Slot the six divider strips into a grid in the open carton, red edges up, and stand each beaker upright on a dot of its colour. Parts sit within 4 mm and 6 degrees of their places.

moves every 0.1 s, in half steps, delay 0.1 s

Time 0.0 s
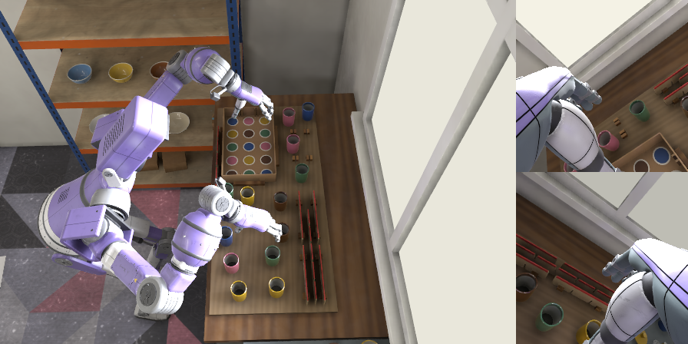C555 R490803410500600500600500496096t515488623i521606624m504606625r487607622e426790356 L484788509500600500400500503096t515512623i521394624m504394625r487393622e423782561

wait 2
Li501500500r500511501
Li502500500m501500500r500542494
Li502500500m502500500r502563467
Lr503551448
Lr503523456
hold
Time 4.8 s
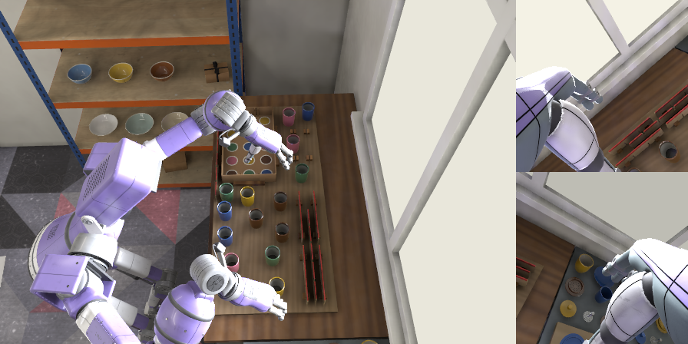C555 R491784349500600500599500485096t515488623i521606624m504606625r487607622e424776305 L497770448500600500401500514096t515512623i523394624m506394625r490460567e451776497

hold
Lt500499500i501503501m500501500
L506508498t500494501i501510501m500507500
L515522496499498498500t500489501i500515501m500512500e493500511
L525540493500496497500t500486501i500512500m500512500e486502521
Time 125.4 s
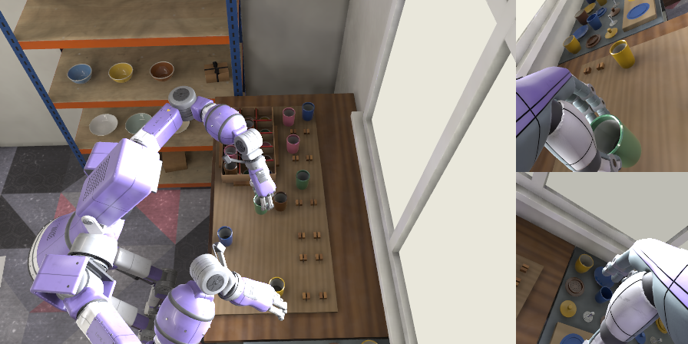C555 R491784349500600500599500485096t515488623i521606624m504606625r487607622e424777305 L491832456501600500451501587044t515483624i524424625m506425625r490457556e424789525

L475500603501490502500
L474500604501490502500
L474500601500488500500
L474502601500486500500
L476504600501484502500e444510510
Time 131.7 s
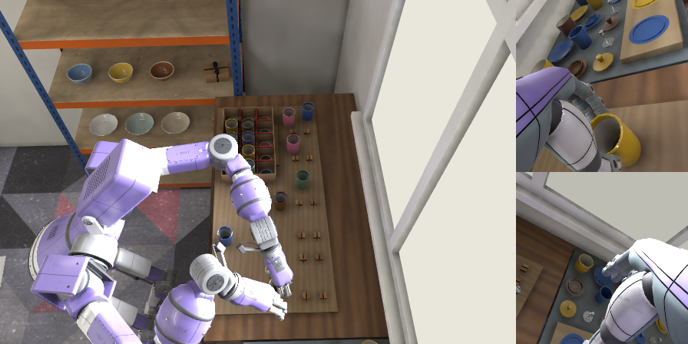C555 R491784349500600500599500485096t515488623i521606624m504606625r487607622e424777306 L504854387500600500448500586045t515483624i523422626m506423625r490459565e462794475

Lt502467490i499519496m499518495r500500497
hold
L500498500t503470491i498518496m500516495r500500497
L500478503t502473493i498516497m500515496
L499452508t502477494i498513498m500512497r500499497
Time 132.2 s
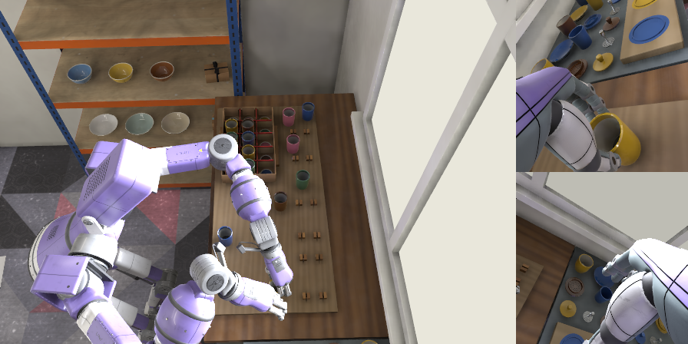C555 R491784349500600500599500485096t515488623i521606624m504606625r487607622e424777306 L504854387500600501448499586043t515481624i524423625m506424625r490459560e462794475

L499434527500494500500t502479495i499512498m500511497r500499497
L496432549500484500500t501481496i499511498m500510498e484460547
L496442571500474500500t501482497m500509498r500499498e475456561
L496456586500468500500
L494470598500468500500t501481496r500499499
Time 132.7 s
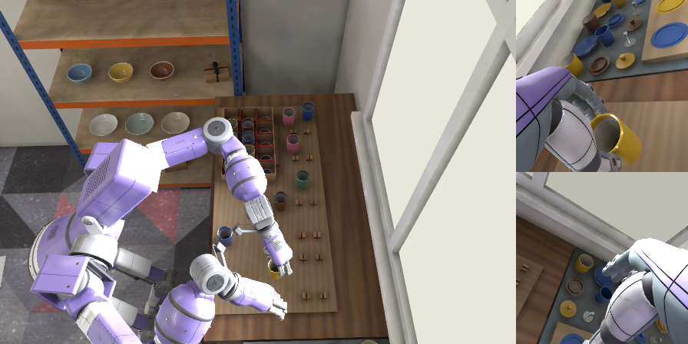C555 R491784349500600500599500485096t515488623i521606624m504606625r487607622e424777306 L504838400500600500436500577044t515483624i524423625m506424625r490458556e459785485

L494478603500470500500t501479496m500510498
L495484608501472502500e451494576
L494488606501474502500t502477495i499512498m500511497e446496570
L493494609501474502500e444500567
L493498609501476502500e439506565
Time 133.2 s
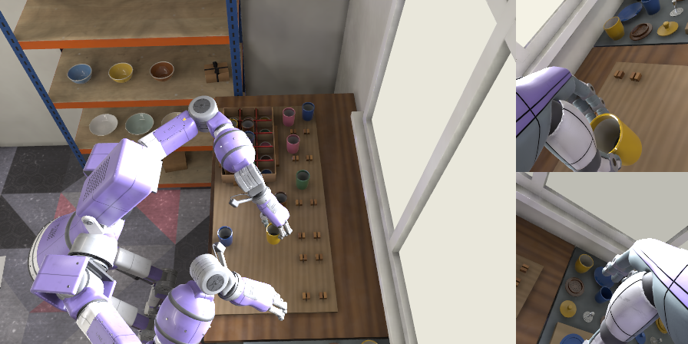C555 R491784349500600500599500485096t515488623i521606624m504606625r487607622e424777306 L502833429500600500418500557044t515483624i524424625m506424625r490457555e446782506

L495498608500474500500e439508558
L494498606500472500500
L493498609501470502500
L493500609501470502500
L493500609500470500500
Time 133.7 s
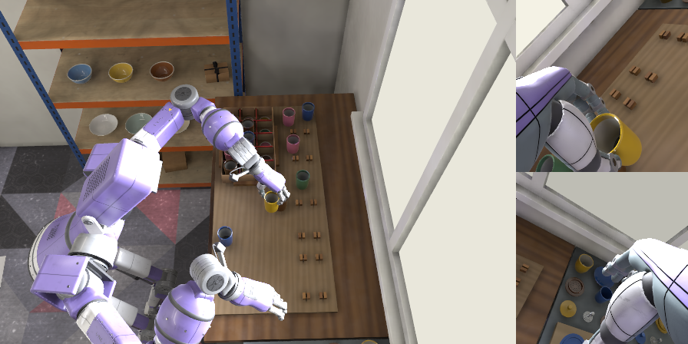C555 R491784349500600500599500485096t515488623i521606624m504606625r487607622e424777306 L501832459500600500406500533044t515483624i524424625m506424625r490457555e429785522

L494500606502470499500
L494498606503470500500
L494498606501470502500
L495500610500470500500
L495500610500470500500
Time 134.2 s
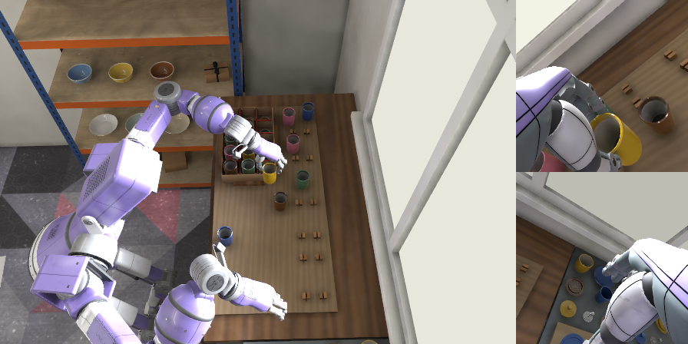C555 R491784349500600500599500485096t515488623i521606624m504606625r487607622e424777306 L499832489500600500400500504044t515483624i524424625m506424625r490457555e413789530

L494500606500470500500
L494498606502470499500
L492498610503470500500
L493500609501470502500
L493500609500474500500
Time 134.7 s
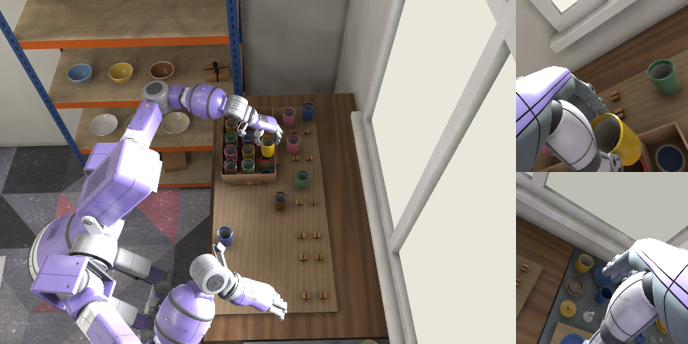C555 R491784349500600500599500485096t515488623i521606624m504606625r487607622e424777306 L497832519500600500403500476044t515483624i524424625m506424625r490457555e402792534

L495500608502480499500e484508503
L492500607502482499500e491506502
L492498607500482500500e498502501
L495498605500480500500e507498499
L495502608503476500500
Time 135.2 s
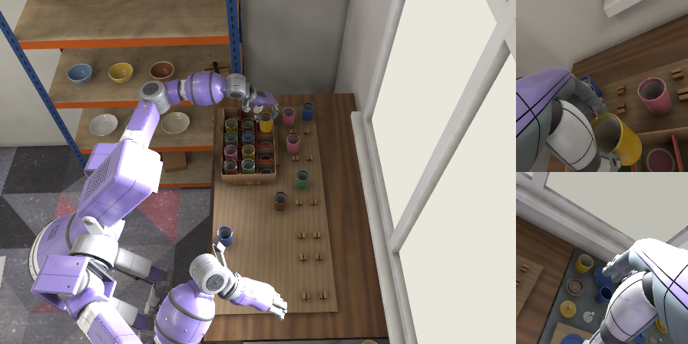C555 R491784349500600500599500485096t515488623i521606624m504606625r487607622e424777306 L496832549500600499410499457044t515483624i524424625m506424625r490457555e399793534

L494502600503470500500
L494504593502466499500
L498504564502468499500
L499504540502470499500
L500502516502482499500
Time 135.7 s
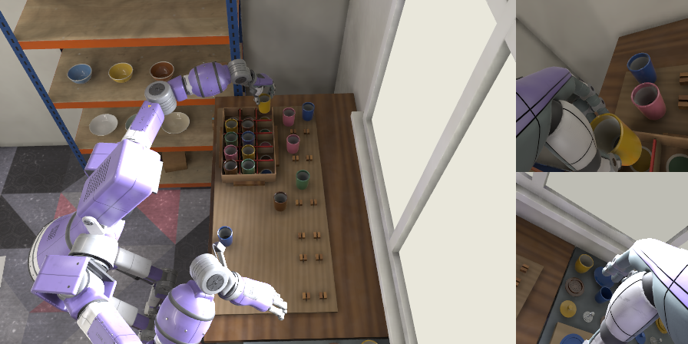C555 R491784349500600500599500485096t515488623i521606624m504606625r487607622e424777306 L495833572500600500425500434044t515483624i524424625m506424625r490457555e405792533

hold
L500500500501500502500
hold
hold
L500516500
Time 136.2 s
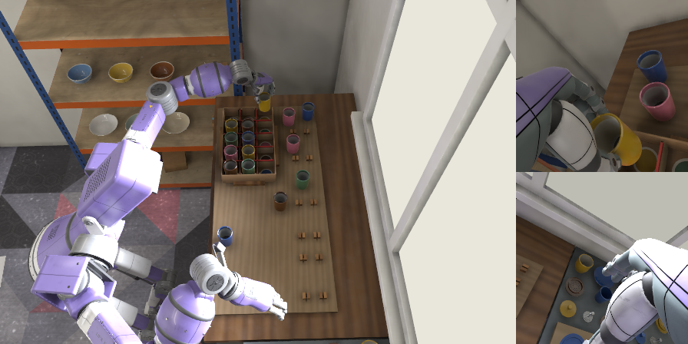C555 R491784349500600500599500485096t515488623i521606624m504606625r487607622e424777306 L495834573500600500429500430044t515483624i524424625m506424625r490457555e406792533

L498532501
L500548503
L500556503
L498556501
L497552500
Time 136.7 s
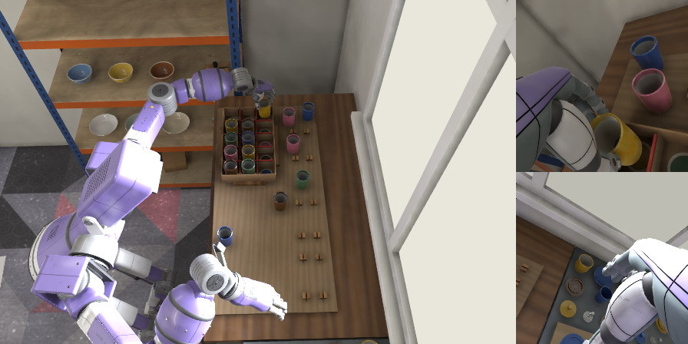C555 R491784349500600500599500485096t515488623i521606624m504606625r487607622e424777306 L495845574500600500429500430044t515483624i524424625m506424625r490457555e406793533

L500540500
L500528500
L502514499
hold
hold
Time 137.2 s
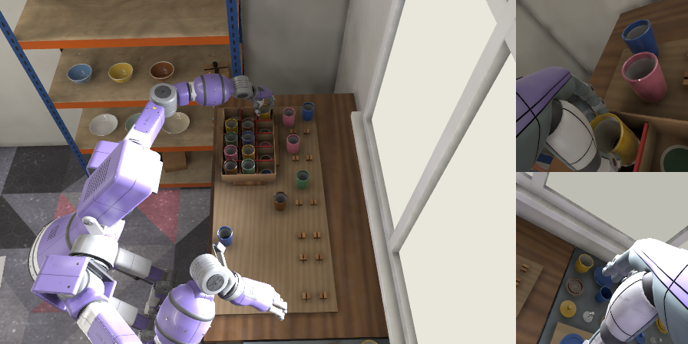C555 R491784349500600500599500485096t515488623i521606624m504606625r487607622e424777306 L495853574500600500429500430044t515483624i524424625m506425625r490457555e406794533

hold
L500500500t501488498i499506499m500506498
Lt499500500i500501500m500501500
Lt500501500i500499500m500499500
L500498500t500501500i500498500m500498500
L500486500t500501500i500498500m500498500
L502472496500502500500t500502500i500497500m500497500
L509474477500510500500t500509500i500492500m500493500r500501504
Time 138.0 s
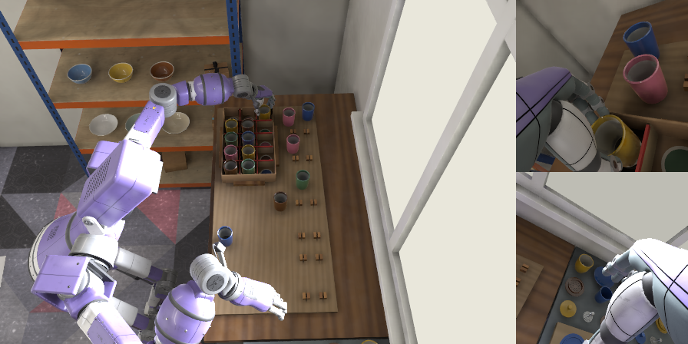C555 R491784349500600500599500485096t515488623i521606624m504606625r487607622e424777306 L495851574500600500428500430049t515485625i524421625m506422625r490457555e406794533

L520484455500516500500t500507500i500494500r500503506
L531490433500518500500r500503507
L540494416500518500500t501501500r500501506
L542496409500516500500t501500500r500500504
L542496403498514501500r500499503
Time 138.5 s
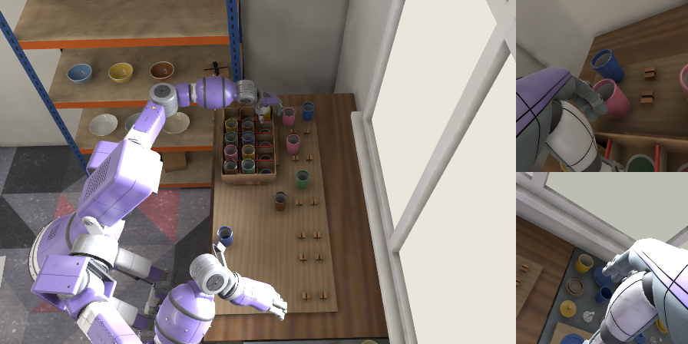C555 R491784349500600500599500485096t515488623i521606624m504606625r487607622e424777306 L502847557500600501419500442063t515492625i524415625m506415625r490460564e407793532

L542498406498510501500
L542500406499510498500r500500501
L542502409499510498500e537496488
L541502407500510500500e544496482
L542498406500510500500e548494479
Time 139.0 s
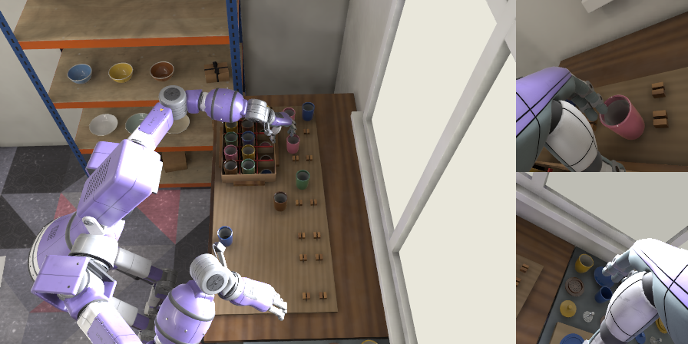C555 R491784349500600500599500485096t515488623i521606624m504606625r487607622e424777306 L513847531500600500413500450062t515492625i524415625m506415625r490460566e416794529

L542502406500510500500e549498475
L544500405500510500500
L542504406498512501500
L542502409500514500500
L538504417500518500500
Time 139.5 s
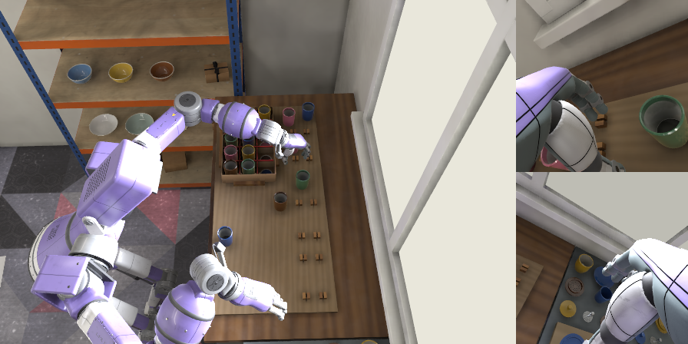C555 R491784349500600500599500485096t515488623i521606624m504606625r487607622e424777306 L525847505500600500409500460062t515492625i524415625m506415625r490460566e430793522

L531506433500518500500
L520506455499516498500
L508504481499510498500
L502502496
hold
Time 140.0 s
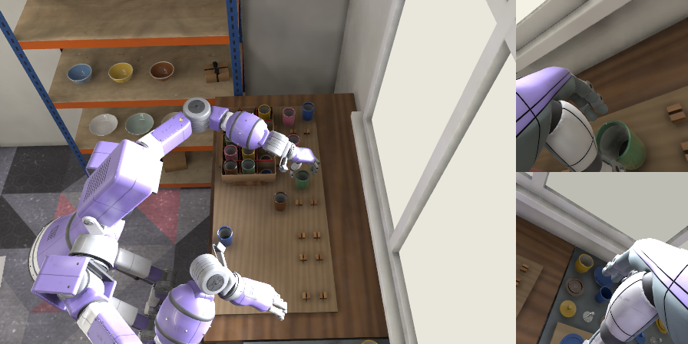C555 R491784349500600500599500485096t515488623i521606624m504606625r487607622e424777306 L530849492500600500404500472062t515492625i524415625m506415625r490460566e438795516

hold
hold
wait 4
L500514500t500495500i500506500m500506500
L500528500t500489500i500512500m500511500
L500528500t500489500e503502497
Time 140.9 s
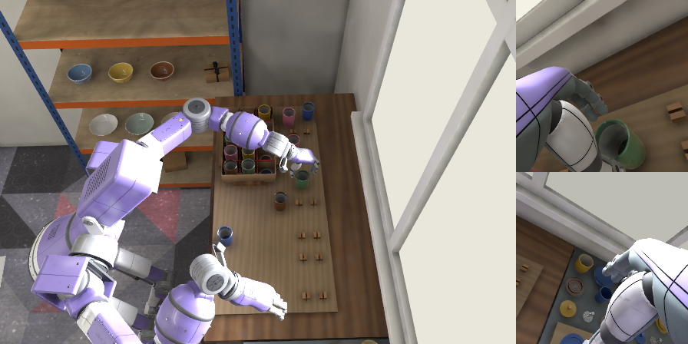C555 R491784349500600500599500485096t515488623i521606624m504606625r487607622e424777306 L530851492500600500404500472057t515490625i524418625m506418625r490460566e438795516

L502518499t500496500i500502500m500502500
Lt501486498i499505499m500504498r500500498
L500506500t502473494i498511498m500510497r500500497
Lt503468491i498516497m499514496r500500497
Lr500500497
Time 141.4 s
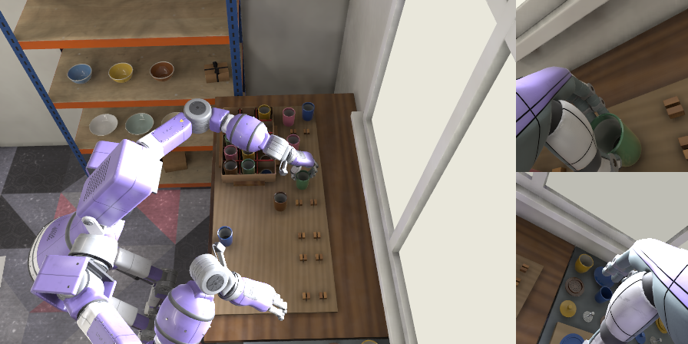C555 R491784349500600500599500485096t515488623i521606624m504606625r487607622e424777306 L531854492500600500404500472044t515482624i524423625m506424625r490460564e438795515

Lt503467490i498520496m500517495r500500497
L500498500t503469491i499519496r500500497
L500480500t502471492i499518497m500515496r500500497
L498456504t502474494i499515498m500513497r500499497
L490434519t502477495i498512498m499511498r500499497
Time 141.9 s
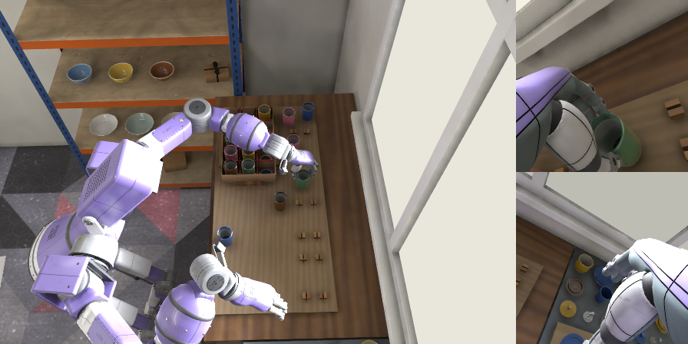C555 R491784349500600500599500485096t515488623i521606624m504606625r487607622e424777306 L531851492500600500404500472043t515482624i524424625m506425625r490460559e438795515

L479424538500496500500t501481496i498511498m500509498
L469436557500486500500t501485497i499509498m500508498r500499498
L460452571500478500500t501487498i499508499m500507498
L455466581500478500500r500498499
L453478585501480502500t501481497i499510499m500509498
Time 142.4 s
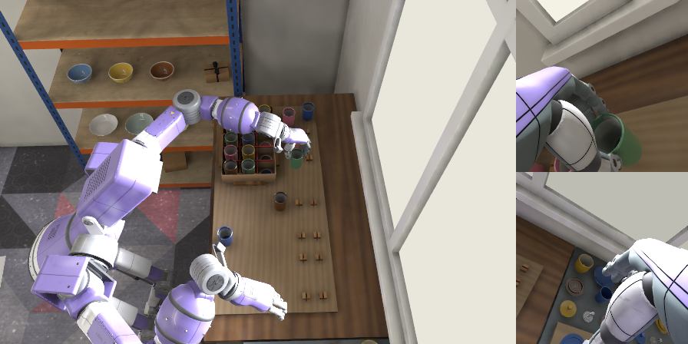C555 R491784349500600500599500485096t515488623i521606624m504606625r487607622e424777306 L523835506501600500408501461044t515484624i524424626m506425625r490458556e430791522

L452486586501482502500t502478496i499511498m500510498
L453492585500484500500m500510497
L452498586500486500500t502479496
L452500586500488500500t502480496m500509497
L452500586500488500500
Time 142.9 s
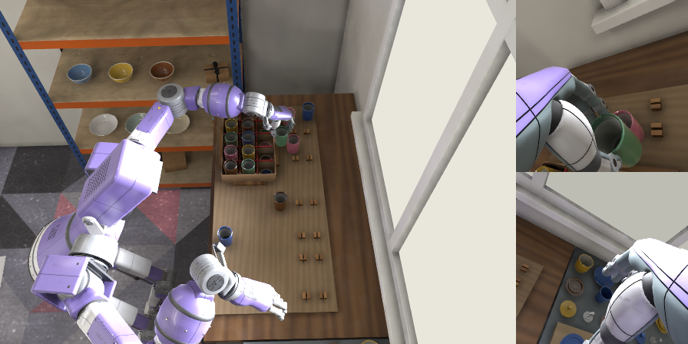C555 R491784349500600500599500485096t515488623i521606624m504606625r487607622e424777306 L510832531500600500415500447044t515483624i524424626m506425625r490457556e415791529

L452500583501488502500
L452502586501484502500
L457502577500480500500
L467504561500480500500
L479506538500482500500
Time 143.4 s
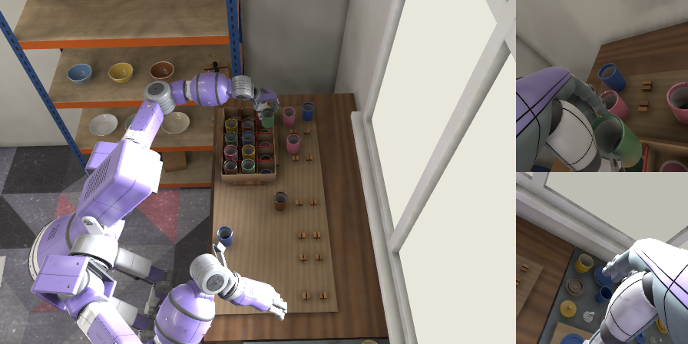C555 R491784349500600500599500485096t515488623i521606624m504606625r487607622e424777306 L497833553500600500424500435044t515483624i524424626m507425625r490457556e404792533

L490504516
hold
L500500500
hold
L500502500
L500516500
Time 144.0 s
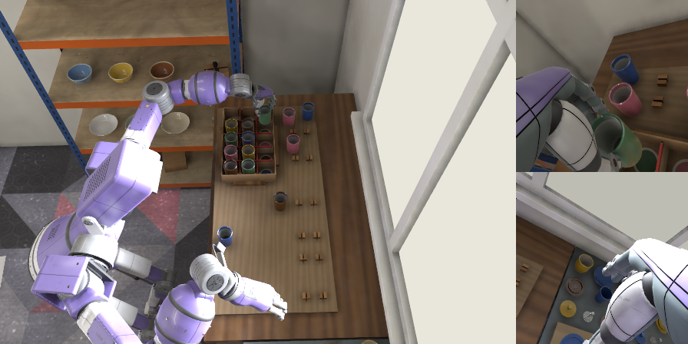C555 R491784349500600500599500485096t515488623i521606624m504606625r487607622e424777306 L495834557500600500428500430044t515483624i524424626m507425625r490457556e402792534

L501532502
L500546503
L500556503
L500556500
L500550500
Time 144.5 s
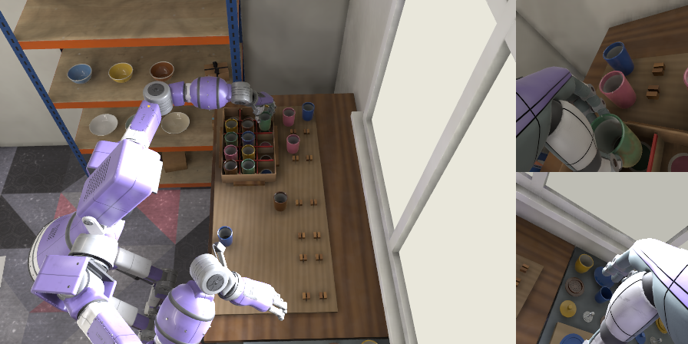C555 R491784349500600500599500485096t515488623i521606624m504606625r487607622e424777306 L495845557500600500428500430044t515483624i524424626m507425625r490457556e402793534

L500540500
L500526500
L500512500
hold
hold
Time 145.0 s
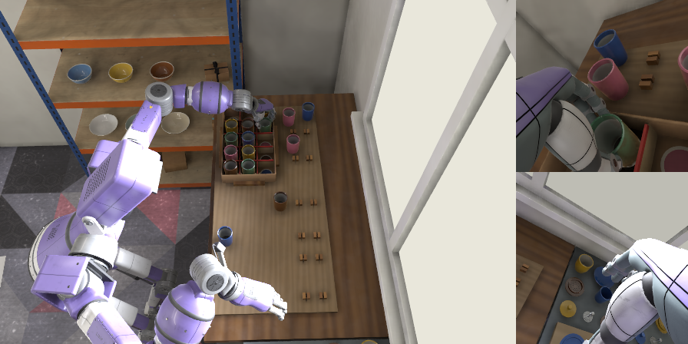C555 R491784349500600500599500485096t515488623i521606624m504606625r487607622e424777306 L495853557500600500428500430044t515484624i524425625m507426625r490457556e403793533

L500502500
Lt501484498i499508499m500506499
Lt500495500i500503500m500502500
L500500500t500501500i500499500m500499500
Lt500501500i500499500m500499500
L500498500t500501500i500498500m500498500
L500486500t500502500i500498500m500498500
L505472496t500505500i500494500m500494500r500501502
L523472484500506500500t500507500i500492500m500492500r500501505
L545480466500512500500t500504500r500501505
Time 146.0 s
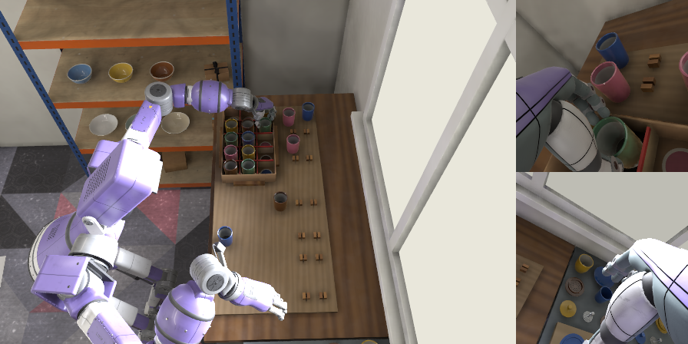C555 R491784349500600500599500485096t515488623i521606624m504606625r487607622e424777306 L496850557500600500428500430052t515488625i524421626m507421625r490457556e403793533

L568490450500516500500i499497500r500501505
L580496440500516500500r500501505
L582500436500516500500r500501504
L577502440500516500500r500501503e573500469
L563506451500514500500
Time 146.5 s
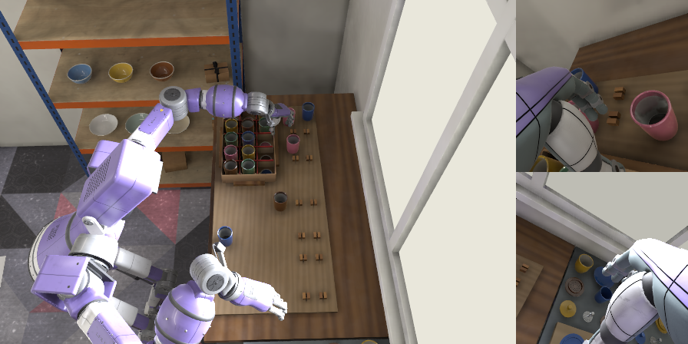C555 R491784349500600500599500485096t515488623i521606624m504606625r487607622e424777306 L513847543500600500419500441062t515492625i523414626m507415625r490459564e418795528

L540508470502512499500
L519508485
L505502496
hold
hold
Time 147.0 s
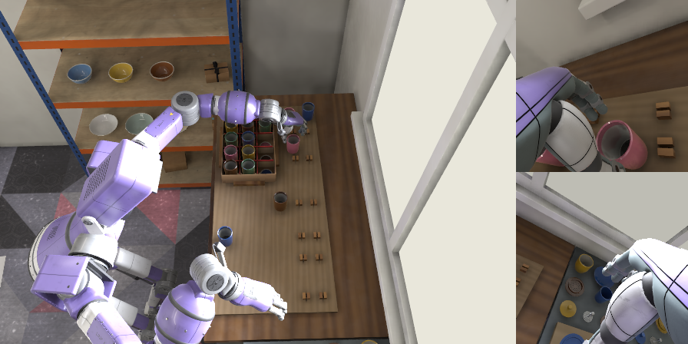C555 R491784349500600500599500485096t515488623i521606624m504606625r487607622e424777306 L523848535500600501415500448062t515492625i523414626m507415625r490460566e427795524

L502516499t500498500i500501500m500503500
L502530499t500493500i500507500m500508500
L502528499t500489500i500511500m500511500
L500518500t500490500i500510500m500505500
Lt500501500i500505500m500504500
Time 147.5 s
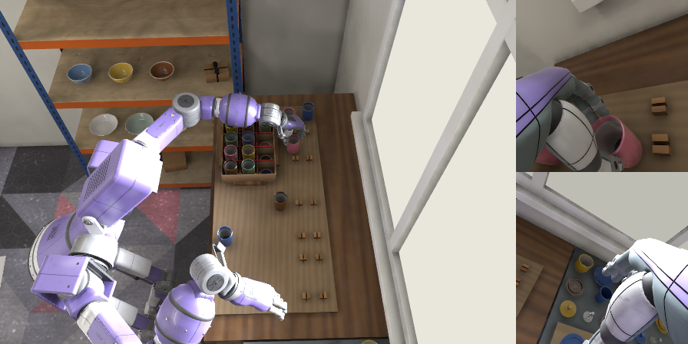C555 R491784349500600500599500485096t515488623i521606624m504606625r487607622e424777306 L523853535500600500414500448047t515485625i523422626m507423625r490460566e427796523

Lt500495499i500503499m500504499
Lt501482496i499509498m499510497r500500498
Lt503468492i499514497m499514496r500500497
Lt503466491i498516497m499516495
L500496500t503466490i498518496m500518495r500500497
